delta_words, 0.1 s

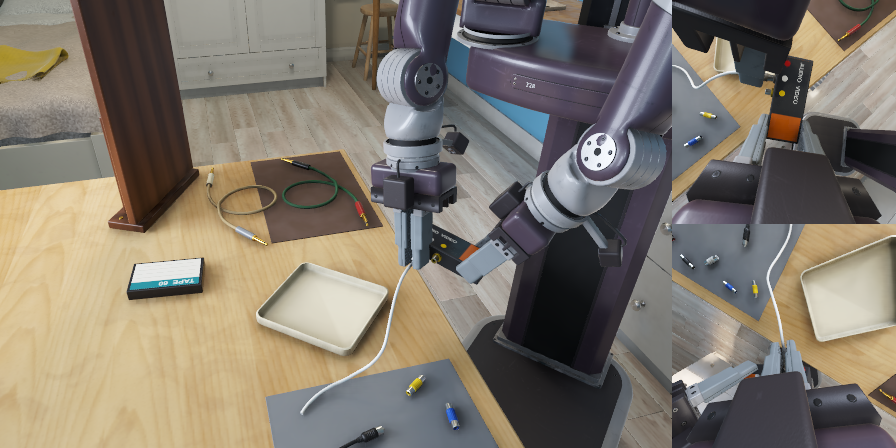R 97 423 559, 5 97 -23, -80 17 57, 10. L 182 433 561, -45 83 32, 58 0 82, 43. Camera 538, -1 56 83, 100 1 0

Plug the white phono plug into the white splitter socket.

R right 1 away 2 cw 1 open 14 L right 2 away 2 cw 1 close 10
